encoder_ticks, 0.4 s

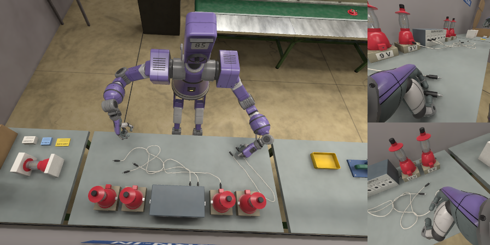R joints -11 52 40 119 77 -80 56, 341 -369 172, -2 70 -72, 74 -47 -48, 11, tips 17 28 106, 17 66 108, 6 43 74, -10 40 66. L joints 20 36 15 73 84 -87 -45, 359 346 -2, -29 -49 -82, -86 52 0, 11, tips 17 -28 106, 17 -66 108, 6 -43 75, -10 -40 66. Torso joints 477. Base. Camera 833 -55 1254, -48 1 -88, -3 100 3
1927,2644,2498,3404,2929,1138,2683,11,17,28,106,17,66,108,6,43,74,-10,40,66,2275,2460,2222,2882,3005,1061,1537,11,17,-28,106,17,-66,108,6,-43,75,-10,-40,66,477,0,0,2048

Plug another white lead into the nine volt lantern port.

1927,2644,2498,3404,2929,1138,2684,12,17,28,106,17,65,108,6,43,74,-10,40,65,2275,2460,2221,2880,3005,1061,1537,4,17,-33,106,18,-61,108,6,-43,75,-10,-40,66,477,0,0,2048
